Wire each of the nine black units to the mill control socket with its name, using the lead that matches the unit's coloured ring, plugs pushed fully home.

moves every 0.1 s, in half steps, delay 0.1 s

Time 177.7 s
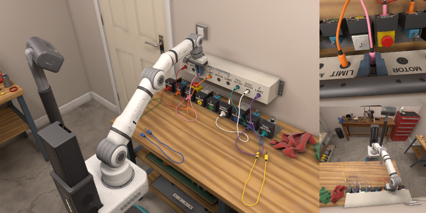C536 R539732642512599511431500572011e474684563

hold
hold
R494498497499498501519
hold
hold
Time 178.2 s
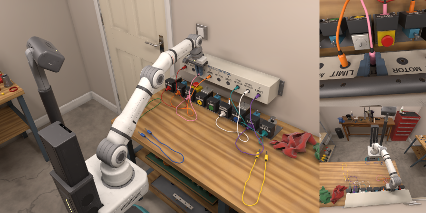C536 R539732642513598512431501572011e473682562

hold
hold
hold
R501500499
hold
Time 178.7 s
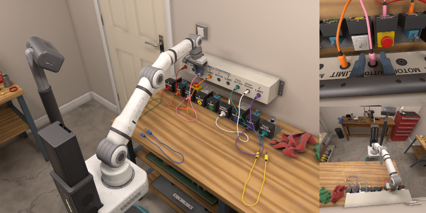C536 R538731641513598512431501572030e473682562

hold
hold
R490480493
R479462481
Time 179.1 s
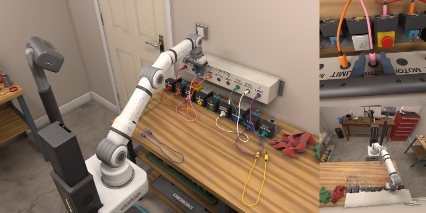C536 R538731641513599512431500572030e473682562

R460456461
R445464445
R431478433500494500500
R424492429500486500500
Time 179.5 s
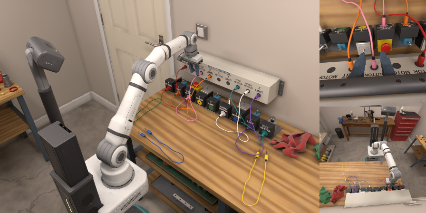C536 R529723632513598512430501572030e466669553

R420502427503472500500
R420506427503460500500
R420514427501454499500
R423524430501452499500
